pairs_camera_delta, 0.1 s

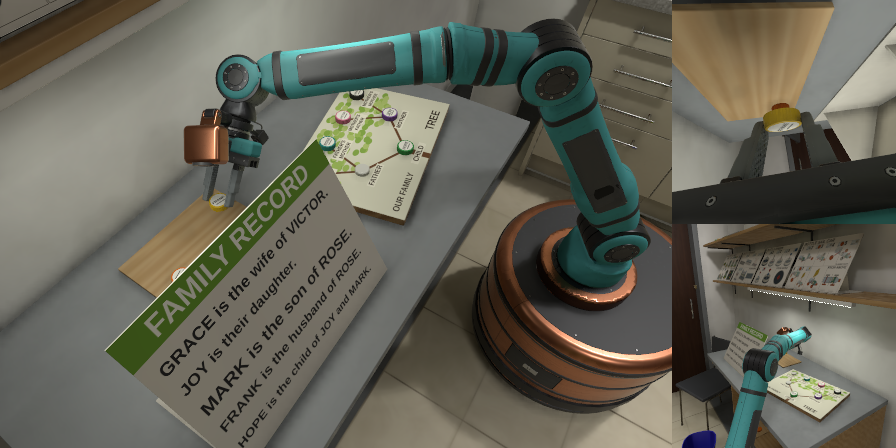R -227 -51 890, -24 96 14, 94 27 -23, 37. Base. Camera 763, -2 -61 -79

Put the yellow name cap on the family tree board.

position x=+56 y=-36 z=+25 rotation rx=+0.2 ry=-3.5 rz=-5.5 grip=-10 | base forward=+0 left=+0 turn_left=+0.0
